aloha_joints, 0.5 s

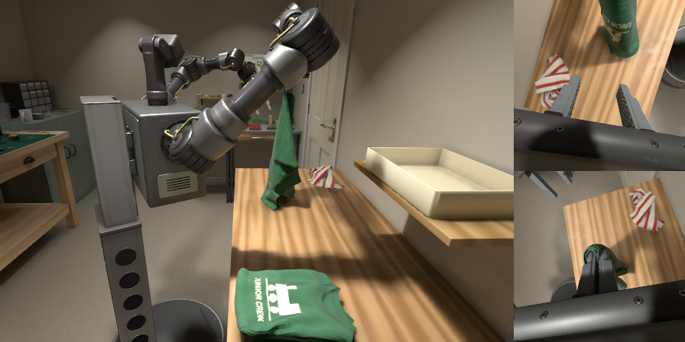R joints 141 31 -99 99 -54 32 -57, 518 -77 497, 34 56 -76, 85 -52 0, 3. L joints 129 37 -108 89 -59 43 -139, 575 182 378, 12 -55 -82, -85 37 -37, 50. Torso joints 678. Base. Camera -172 -943 566, 51 79 -34, 85 -53 2
[2.248, 0.651, -1.878, 1.555, -1.025, 0.747, -2.434, 0.45, 2.464, 0.540, -1.730, 1.736, -0.948, 0.565, -0.992, 0.02, 0.678, 0.000, 0.000, 0.000]

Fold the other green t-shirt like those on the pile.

[2.240, 0.665, -1.896, 1.540, -1.023, 0.763, -2.478, 0.45, 2.474, 0.520, -1.735, 1.707, -0.962, 0.589, -1.004, 0.00, 0.678, 0.000, 0.000, 0.000]
